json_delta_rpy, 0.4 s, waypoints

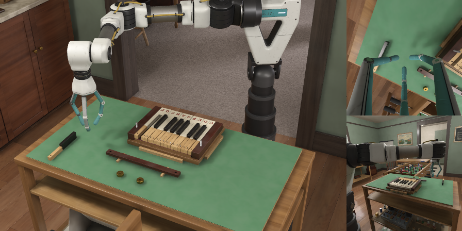R 388 -727 104, -2 -2 -100, 49 87 -3, 35, tips 0 -24 199, 21 12 199, -21 12 199. Base. Camera 1845 -456 1072, -84 2 -54, 4 100 -3

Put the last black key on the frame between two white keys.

{"arm": {"position": {"x": 10.9, "y": -95.5, "z": -19.1}, "rotation": {"roll": -0.6, "pitch": -0.2, "yaw": 0.5}, "thumb": {"thumb_x": 0.0, "thumb_y": -0.1, "thumb_z": 0.0}, "index": {"index_x": 0.4, "index_y": -0.1, "index_z": -0.1}, "middle": {"middle_x": 0.0, "middle_y": 0.1, "middle_z": -0.1}}, "base": {"forward": 0.0, "left": 0.1, "turn_left": 0.0}}
